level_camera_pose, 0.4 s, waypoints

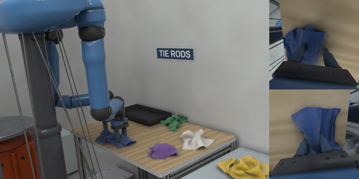R -141 670 1720, 0 100 0, -80 0 -61, 38. L -202 650 1812, 0 100 0, 79 0 61, 64. Base. Camera 1544, -2 22 98, 100 9 0
R465667680500600500420500439038 L450663703500600500579500561064 B500500500

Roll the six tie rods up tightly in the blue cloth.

R465668680500600500420500439033 L449665703
